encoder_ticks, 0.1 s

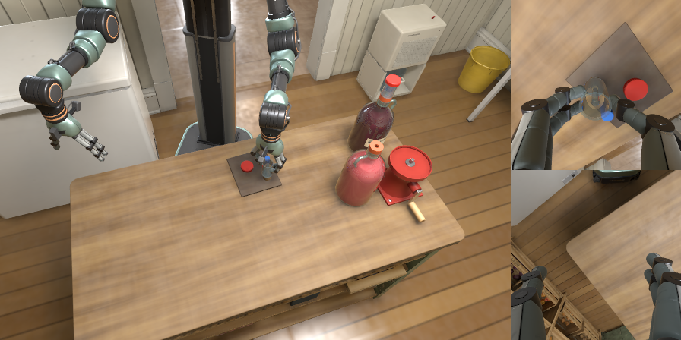R joints 39 -4 61 -4 -100 -88, 613 -198 989, 0 0 -100, 0 100 0, 126, tips 0 -75 146, 12 74 147, -12 74 147. L joints 9 18 84 18 -93 74, 466 360 885, 0 0 -100, -23 -97 0, 28, tips 0 24 144, 12 -22 146, -12 -22 146. Torso joints 880. Base. Camera 1136 420 1824, -56 -8 -82, -20 98 4
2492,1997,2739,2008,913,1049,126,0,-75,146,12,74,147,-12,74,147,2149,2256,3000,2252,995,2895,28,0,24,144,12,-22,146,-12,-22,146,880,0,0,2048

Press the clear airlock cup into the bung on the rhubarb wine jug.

2492,1997,2739,2008,913,1049,126,0,-75,146,12,74,147,-12,74,147,2148,2264,3027,2261,971,2903,13,0,-1,133,12,-1,138,-12,0,138,880,0,0,2048
